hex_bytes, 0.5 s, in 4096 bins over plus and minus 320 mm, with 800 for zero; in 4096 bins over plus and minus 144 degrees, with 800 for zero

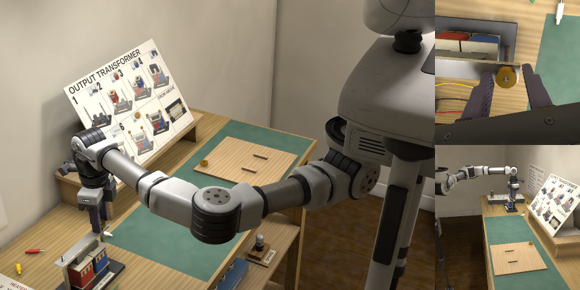R -287 871 1059, -1 100 -1, 18 1 98, 38. Base. Camera 1016, 0 52 85, 100 0 0

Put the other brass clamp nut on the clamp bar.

7BF8C572A8008017EBA16800800800
